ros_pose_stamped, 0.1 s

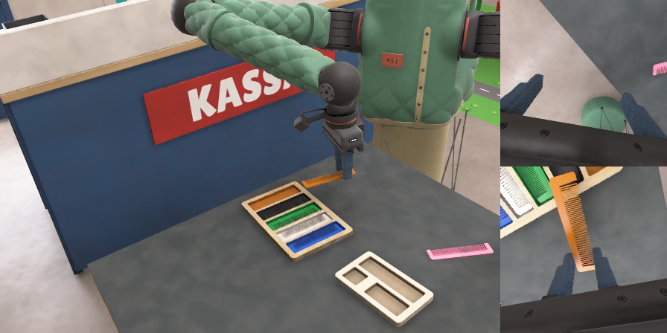R 734 -48 66, -3 4 -100, -79 -62 0, 27. L 809 427 133, 0 0 -100, 0 -100 0, 110. Camera 1636 173 685, -75 -38 -54, -39 92 -10
right_pose: {position: {x: 0.7344, y: -0.0483, z: 0.0659}, orientation: {x: -0.899, y: 0.438, z: 0.022, w: 0.013}}
right_gripper: {position: 0.0267}
left_pose: {position: {x: 0.8088, y: 0.4274, z: 0.1326}, orientation: {x: 1.000, y: 0.000, z: -0.001, w: 0.001}}
left_gripper: {position: 0.1100}

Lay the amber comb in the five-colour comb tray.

right_pose: {position: {x: 0.7516, y: -0.0959, z: 0.0663}, orientation: {x: -0.913, y: 0.407, z: 0.031, w: 0.012}}
right_gripper: {position: 0.0215}
left_pose: {position: {x: 0.8090, y: 0.4268, z: 0.1324}, orientation: {x: 1.000, y: 0.000, z: -0.001, w: 0.000}}
